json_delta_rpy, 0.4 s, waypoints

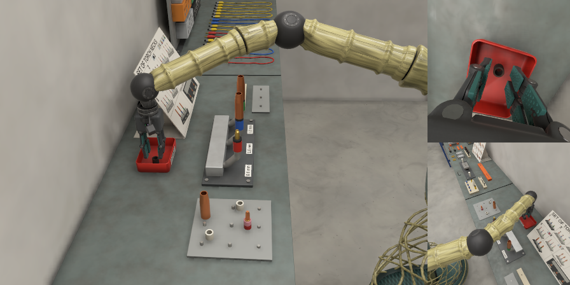R 995 -275 59, 1 0 -100, 99 -16 1, 36. Base. Camera 825 869 879, -2 -82 -58, -100 6 -5

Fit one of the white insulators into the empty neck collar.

{"arm": {"position": {"x": -27.7, "y": 26.7, "z": 64.5}}}
